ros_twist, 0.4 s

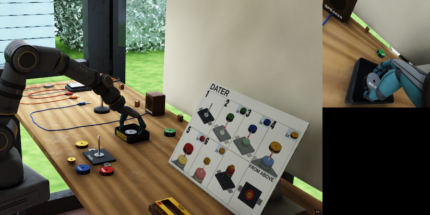R 511 -118 820, 0 0 -100, 78 -63 0, 50, tips 12 7 105, 20 70 105, 5 70 106. Base. Camera -510 -1295 1459, 67 67 -33, 72 -70 4

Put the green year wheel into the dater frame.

twist: {linear: {x: 0.008, y: -0.005, z: 0.138}, angular: {x: 0.00, y: 0.00, z: 0.10}}
gripper: {position: 0.050}
thumb: {thumb_x: 0.000, thumb_y: 0.000, thumb_z: 0.000}
index: {index_x: 0.000, index_y: 0.000, index_z: 0.000}
middle: {middle_x: 0.000, middle_y: 0.000, middle_z: 0.000}
cmd_vel: {linear: {x: 0.000, y: 0.000}, angular: {z: 0.000}}
